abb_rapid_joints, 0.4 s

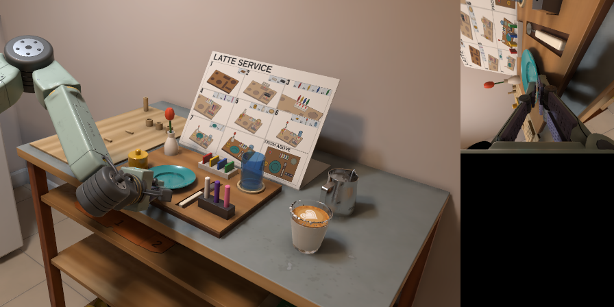R joints -15 109 108 129 132 109 -44, 693 -185 40, 84 31 -44, -42 -16 -90, 4. Torso joints 576. Base. Camera 81 -809 546, 74 51 -43, 59 -81 6
MoveAbsJ [-15.0,109.3,108.0,129.5,131.8,109.2,-43.7], vmax, fine, tool0;
g_MoveTo 3.7;
Set_torso [576.2];
Set_base [0.0,0.0,0.0];

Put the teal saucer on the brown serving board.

MoveAbsJ [-14.9,109.4,107.9,129.4,131.5,109.3,-43.5], vmax, fine, tool0;
g_MoveTo 19.0;
Set_base [0.3,0.0,0.0];
